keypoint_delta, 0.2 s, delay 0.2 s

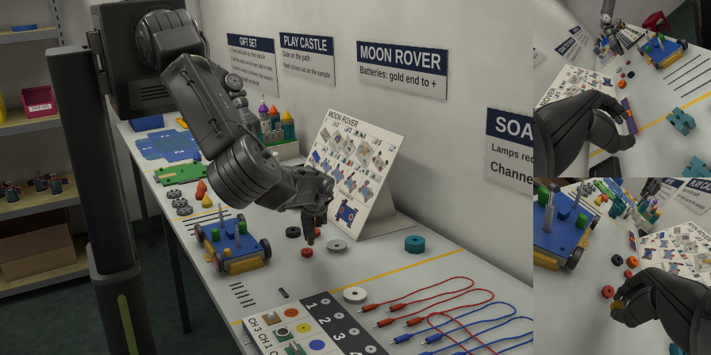R 53 574 1094, 1 100 0, 1 0 100, 11, tips 12 27 104, 20 49 105, 5 51 105, -8 35 48, -18 34 43. L -108 469 1608, 0 100 0, -53 0 85, 26, tips 12 -20 104, 20 -58 105, 5 -58 105, -8 -34 55, -18 -33 50. Base. Camera 1451, -3 35 94, 100 9 0

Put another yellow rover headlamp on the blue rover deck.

R400473521500501512496501490t500511497i499495498m500495498r500501499l500500500 L500500500t500501500i500500500m500500500r500500500l500500500 B500500500
